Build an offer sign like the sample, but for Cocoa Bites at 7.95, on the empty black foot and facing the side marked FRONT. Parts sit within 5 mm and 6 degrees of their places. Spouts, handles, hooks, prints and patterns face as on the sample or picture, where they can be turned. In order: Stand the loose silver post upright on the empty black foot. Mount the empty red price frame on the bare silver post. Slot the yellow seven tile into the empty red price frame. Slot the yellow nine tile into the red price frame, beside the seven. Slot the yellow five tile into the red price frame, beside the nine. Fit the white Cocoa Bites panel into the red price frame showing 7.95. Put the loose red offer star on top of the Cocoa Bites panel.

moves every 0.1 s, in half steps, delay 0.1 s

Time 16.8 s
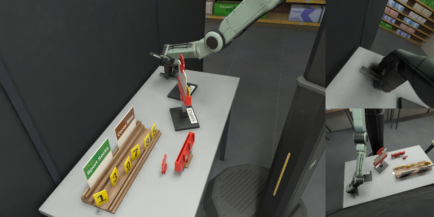C538 R502706598483598511554500584026t520533649i530577650m508578650r487548580e556614511

Rt500506500i500493500m500494500
Rt500506500i500493500m500494500
Rt500501499i500499499m500494499
Rt501509497i499495498m500497498
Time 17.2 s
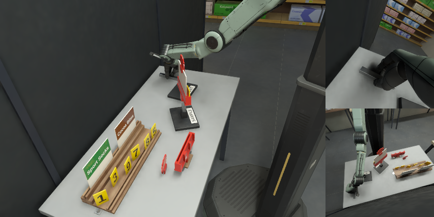C538 R502706598483598511554500584015t519537650i531571651m508572651r487548580e556614511

Rt502520493i498490496m500493496r500500497
Rt503531489i498485495m499489494r500500496
Rt504531488i497484494m499487494
Rr500500496
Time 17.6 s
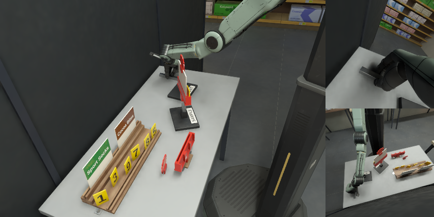C538 R502706597483598511554500584013t519538649i531570650m508571650r487548577e556614511

Rt504530489
R500496500r500500497
R500476500i498484494r500501497
R500456500502498499500
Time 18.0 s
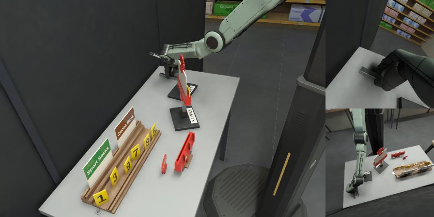C538 R502706598483598511554500584012t519539649i530570650m508571650r487549573e557614511

R504452498507490497500r500501497
R507460497513480494500
R510476493516472492500r499501497
R510490493520470490500
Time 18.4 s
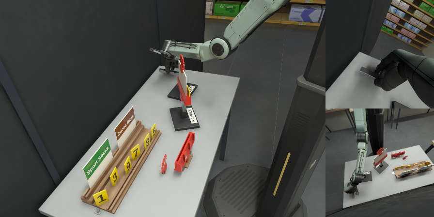C538 R503697597484598515547494588012t519539649i531570650m508571650r487550570e563620505

R509496491520470490500
R508494489520470490500r500501499
R509492487520472490500
R509492487521472488500
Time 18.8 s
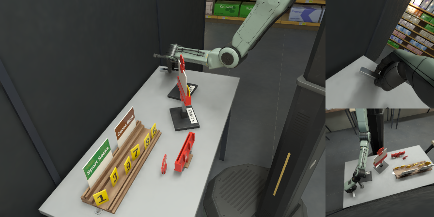C538 R505695596487596526524478594012t519539649i531570650m508571650r486551568e572627497

R509490487521470488500
R508490485519470489500
R507490483519472489500
R506490484520472490500
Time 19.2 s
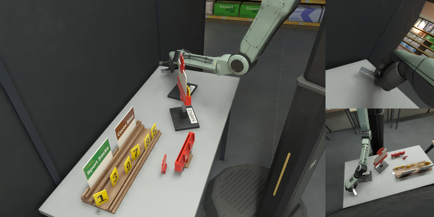C538 R507692593489592537500463593012t519539649i531570650m508571650r486551567e581632489

R506490484520472490500
R506490484521472488500
R505490482521470488500
R504490480519470489500
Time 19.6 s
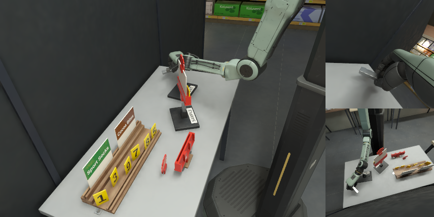C538 R508690590488587549476450583012t519539649i531570650m508571650r486551567e589634483

R506490480519472489500
R506490480519472489500t505530489m499487493
R506492480521472488500
R504490480521472488500
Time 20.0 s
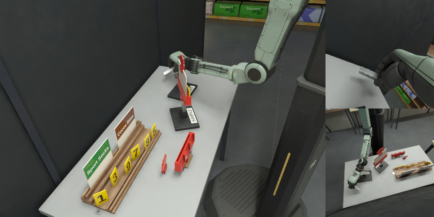C538 R509687586484580558454442567012t519539649i531570650m509571650r486551567e596636477

R504490480519472489500
R506488480519474489500
R506490484516480492500
R504494489511484495500
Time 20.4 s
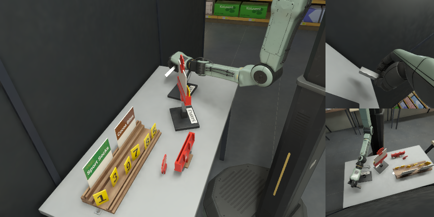C538 R509684582478572566436439546012t519539649i531570650m509571649r486551567e601636472

R501494493509488496500
R503496492508490494500
R504494489510486493500
R506490484514480493500
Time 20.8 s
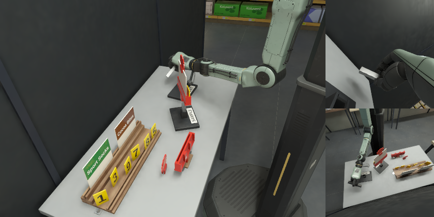C538 R510683580474568569429439534012t519539649i531570650m509571649r486551567e603636470

R507488481520476490500
R506488480521474488500
R508490479521472488500
R508490480521472488500
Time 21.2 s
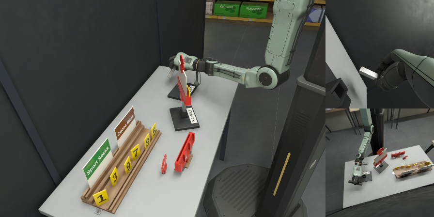C538 R511680576467561572420442512012t520539649i531570650m509571649r486551567e605636467

R508488480521472488500
R508488479521472488500
R508490479520472486500
R508490479520472486500
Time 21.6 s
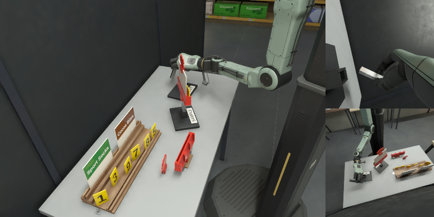C538 R512678571456552573415450485012t520539649i531570650m509571649r486551567e606636465

R508490480519472489500
R507492481519472489500
R507490481521472488500t506530489m498487494
R508490479520472486500
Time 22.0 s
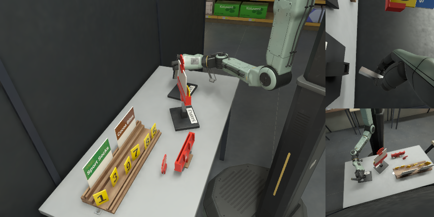C538 R513675566445546570417463459012t520539649i531570650m509571649r486551567e606636465

R508492479520474486500
R507492481521474488500
R507492481519472489500
R508492480519472489500
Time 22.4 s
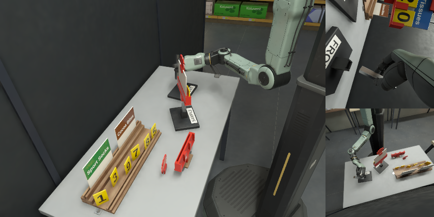C538 R515673561436541565424480438012t520539649i531570650m507571649r486551567e605636467

R509492482521472488500
R509492482520472486500
R509496482520472486500
R511502481519472489500
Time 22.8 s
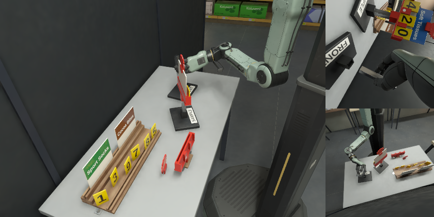C538 R517671556426538556439498421012t520539649i531570650m507571649r486551567e604636469

R511504486517476490500
R505502493
R502500499
hold
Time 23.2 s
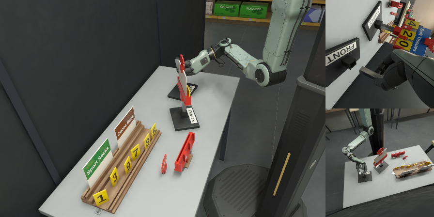C538 R518672553420537548453512413012t520539649i531570650m507571649r486551567e603636471

hold
R499522498502496499500t504530488i496483493m500488494
R501540497504494498500
R502528499
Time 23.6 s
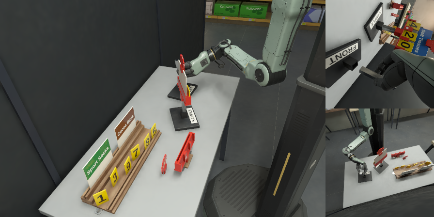C538 R518675552420537547455512412012t520539649i531570650m508571649r486551567e603636472

hold
hold
hold
R499500498
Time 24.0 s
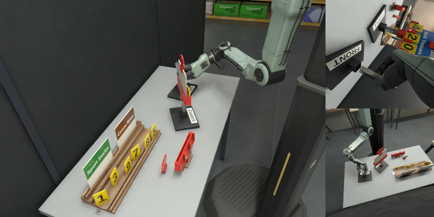C538 R519677552419537546455513412012t520539648i530570650m508571649r486551567e603636472

R501504497504500498500t503529489
R501508497507500497500
R501510497
R499510498
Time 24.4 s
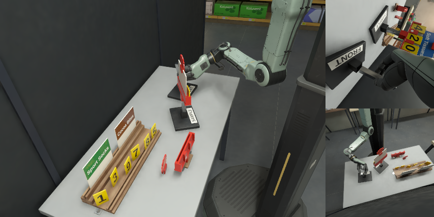C538 R519679552420537547455517412012t520539649i530570650m508571649r486551567e603636472

R497506499501500502500
R493504499
R492506497499500503500
R499504498497500508500
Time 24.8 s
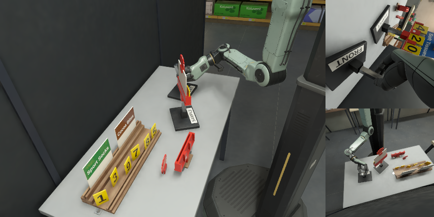C538 R518680551420536548455516412012t519539649i530570650m508571649r486551567e603636471

R507504501495500513500
R511504504496500515500
R512504506496500515500
R509506505496500515500
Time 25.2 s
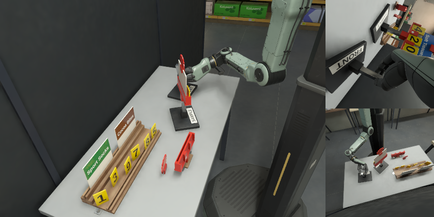C538 R519681552417530546454509412012t519539648i530570650m508571649r486551567e603636472

R509506505497500512500
R509506505497500512500
R509506505497500512500
R508506503496500511500
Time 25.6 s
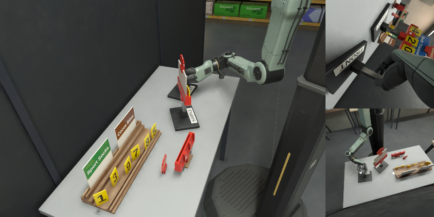C538 R521682552414522546454502411012t519539648i530570650m508571649r486551567e603636475

R504508500
R500510500
R498512501
R500512500
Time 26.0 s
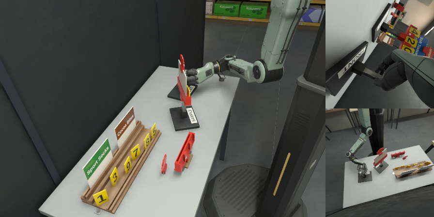C538 R522684553413520545454499411012t519539648i530570650m508571649r486551567e602636477

R500510500
R500510500
R500512500
R500512500
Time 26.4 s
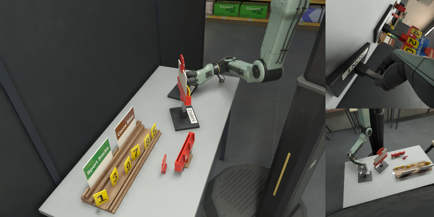C538 R522686553413520545454499411012t519539648i530570650m508571649r486551567e602636478

R498510501
R498510501
R500510500
R500508500
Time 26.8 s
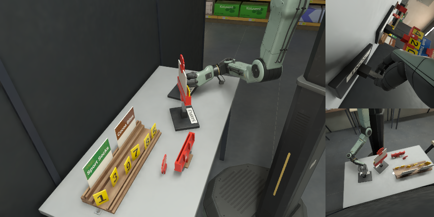C538 R522689553413520545454499411012t519539648i530570650m508571649r486551567e602636479

hold
R498502501
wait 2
R500500500
hold
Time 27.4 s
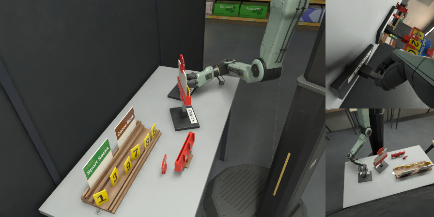C538 R522689553413520545454499411012t519539648i530570650m508571649r486551567e602636479

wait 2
Rt503519494i499489496m499492496
Rt501505499i500497499m500498499
Rt500499500i500501500m500501500
hold
Ri499501500m500501500
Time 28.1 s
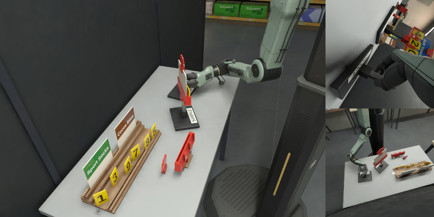C538 R522689552413520545454499411015t519537649i531571650m508572650r486551567e602636479

Rt500500499m500501500
Rt500497500i499504500m500504500
Rt500493500i500509499m500508500r500498504
Rt500493500i501509499r500499506
Rt500496500r500499506
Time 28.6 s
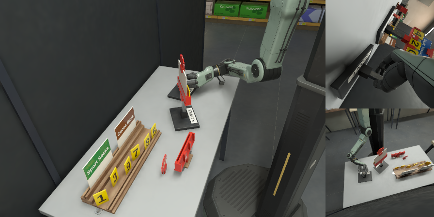C538 R522690553413520545453499411026t519532649i530578650m508578650r486550569e602636479

Rt501500500i501502500r500499507
Rt500501500r500499506
Rr500499505
hold
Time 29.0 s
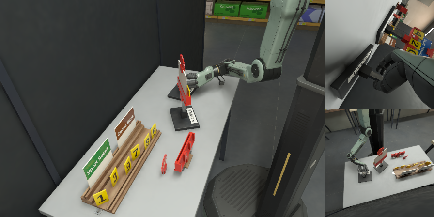C538 R522690553413520545453499411031t519531649i531582650m508581650r486549578e602636479

hold
R505478497t500497500i500503500m500503500
R513456494m500504500
R517440490
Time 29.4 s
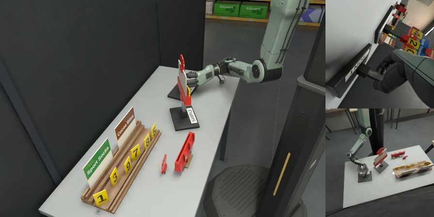C538 R523686552413520546453499412034t519529649i531583650m508583650r486549579e602636478

R517428490
R505420493497504504500
R490414498495508509500
R470412503492510515500
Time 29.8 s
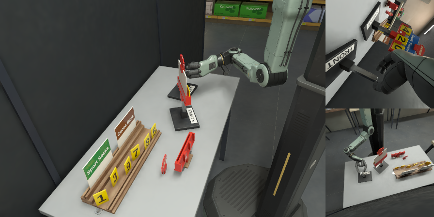C538 R525670551414520547451497413038t519528649i531584650m508585650r486549579e604636470

R454410506489510519500
R446410508486512522500
R444410509485512525500
R444410509485512525500
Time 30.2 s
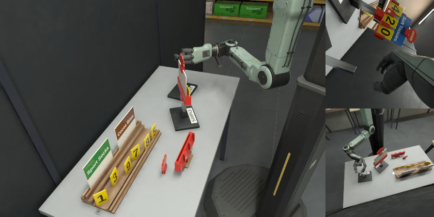C538 R515650552416513553445482418038t519528649i531584650m508585650r486549579e605636467

R444410509485512525500
R444410509487512524500
R443412510486512522500
R442412508485512525500
